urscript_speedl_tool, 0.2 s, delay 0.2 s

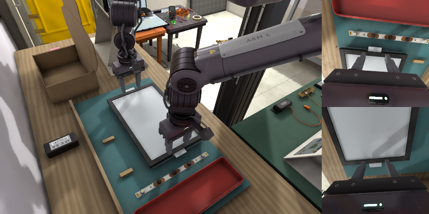R -111 527 633, 0 100 0, -85 0 -53, 54. L 60 527 359, 0 100 0, -84 0 -55, 54. Base. Camera 593, 1 71 70, 100 -2 0

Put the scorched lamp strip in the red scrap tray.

speedl(in_tool([-0.035, -0.054, -0.173, 0.00, 0.00, 0.00]), a=5) # right
rq_move(129) # right
speedl(in_tool([0.030, 0.036, -0.040, -0.01, -0.01, -1.11]), a=5) # left
rq_move(200) # left
set_base([0.000, 0.000, 0.00])
